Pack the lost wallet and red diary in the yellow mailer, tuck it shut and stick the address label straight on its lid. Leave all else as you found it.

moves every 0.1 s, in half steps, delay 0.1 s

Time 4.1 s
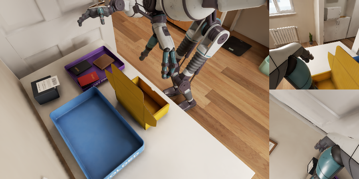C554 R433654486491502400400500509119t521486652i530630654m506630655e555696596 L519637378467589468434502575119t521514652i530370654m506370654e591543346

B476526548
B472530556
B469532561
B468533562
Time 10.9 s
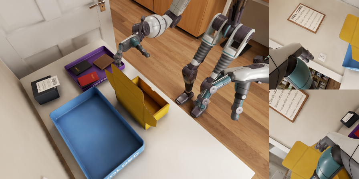C554 R494653410529503404404500471119t521486652i530630654m506630655e565696558 L558614314456569443586551496119t521514652i530370654m506370654e717609346

R501498497504496507500t500503501i500497501m500497500 Lt500497501i500503501m500503500
R500494493509492513500t500504501i500495501m500495500 L500502500t500494501i500506501m500507500
R497488488518486527500t500505501m500495500 L498504501503500501500t500491501i500509501m500510500
R499484484524480537500t500504501i500495500m500495500 L499506503504500499500t500489500i500510500m500511500
R498482482528474546500i500499500m500499500 L501506502506498498500t500489500i500510500m500511500
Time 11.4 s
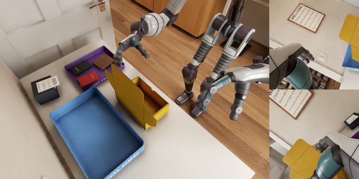C554 R494652409535516408408490463113t522491653i530624655m506626654e549690562 L558614314456570444586551497108t522506653i530379655m506378654e717609346

R496484483530472549500t500509502i500495501m500497500 L502508503505498497500t500489500i500510500m500511500
R492492491530472549500t500501500i500499500m500499500 L503510505508498497500t500489500i500511500m500511500
R489502498528470549500t500502500i500498500 L503512505508498497500t500489500i500511500m500511500
R484514508528468549500t500510501i500493501m500495500 L504514507509498496500t500489500i500511500m500511500
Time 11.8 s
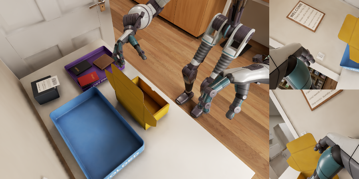C554 R494652406540548422424471442105t522496654i530620655m506623654e522671568 L558616315458574446587550501081t522492653i530392655m506392654e716609346

R477518515526466550500t500498499i500501499m500499500e415410516 L503514508512498497500t500489500i500510500m500511500
R471524522523464549500t500502500i500498500m500498500 L504516509512498497500t500490500i500510500m500510500
R469524525522464548500t500494499i500504499m500501500 L507518510514498496500t500495500i500504500m500502500
R463526534522464548500 L508520512514500493500t500503500m500501500
